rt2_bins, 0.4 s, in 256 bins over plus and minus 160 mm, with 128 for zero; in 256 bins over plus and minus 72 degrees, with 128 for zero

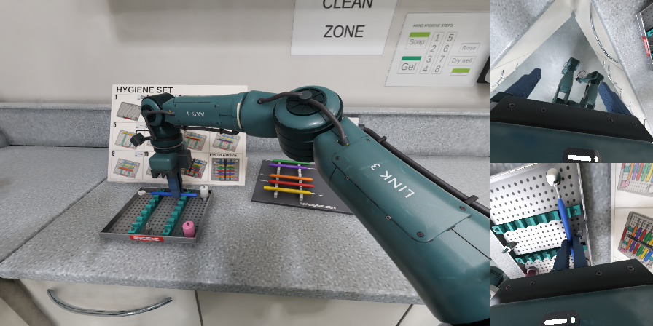R 569 -5 914, 0 0 -100, 92 -39 0, 9. L 299 245 1045, 1 0 -100, 30 -96 0, 110. Base. Head -19 28. Camera 115 -30 1218, 83 -29 -47, -33 -94 0

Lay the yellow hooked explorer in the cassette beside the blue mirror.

0 128 128 131 128 128 128 200 128 128 128 128 128 128 0 128 128 128 128 128
